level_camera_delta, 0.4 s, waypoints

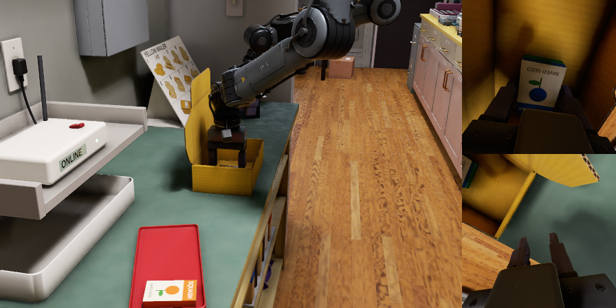R 48 406 1429, -14 99 3, -54 -10 83, 33. L -8 518 1217, 0 100 0, 98 0 -19, 66. Base. Camera 1350, 0 36 93, 100 0 0

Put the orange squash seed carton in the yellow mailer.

R500500500 L497427486500500500500 B500500500
